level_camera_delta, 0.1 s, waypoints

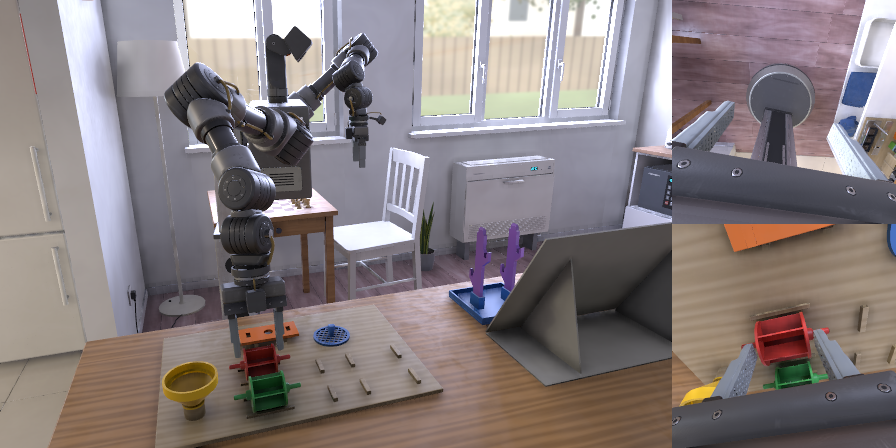R -153 479 778, 5 98 -18, 96 0 29, 67. L 72 297 1639, 0 100 0, 13 0 -99, 110. Base. Camera 1384, -1 30 95, 100 2 0

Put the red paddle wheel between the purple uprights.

R500500500501501501473 L501500501 B500500500
